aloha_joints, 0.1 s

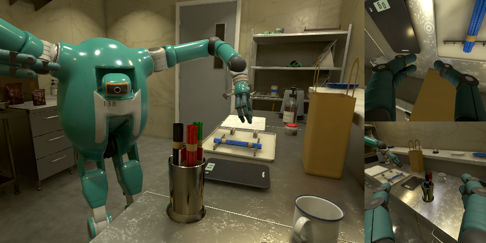R joints -50 133 28 84 43 66 150, 505 -297 351, 39 91 -15, 92 -39 -1, 126, tips 0 -75 146, 12 74 147, -12 74 147. L joints 87 98 -92 112 93 -43 -36, 482 379 162, 43 -17 -88, -27 91 -31, 32, tips 0 25 145, 12 -24 147, -12 -24 147. Torso joints 481. Base. Camera 1012 -350 350, -77 59 -23, 61 80 1
[1.525, 1.707, -1.602, 1.954, 1.618, -0.743, -0.632, 0.25, 0.000, 0.025, 0.145, 0.012, -0.024, 0.147, -0.012, -0.024, 0.147, -0.864, 2.329, 0.491, 1.465, 0.756, 1.149, 2.624, 1.00, 0.000, -0.075, 0.146, 0.012, 0.074, 0.147, -0.012, 0.074, 0.147, 0.481, 0.000, 0.000, 0.000]

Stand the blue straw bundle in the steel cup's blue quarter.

[1.461, 1.737, -1.591, 1.788, 1.955, -0.814, -0.927, 0.25, 0.000, 0.025, 0.145, 0.012, -0.024, 0.147, -0.012, -0.024, 0.147, -0.863, 2.329, 0.490, 1.465, 0.755, 1.148, 2.625, 1.00, 0.000, -0.075, 0.146, 0.012, 0.074, 0.147, -0.012, 0.074, 0.147, 0.481, 0.000, 0.000, 0.000]
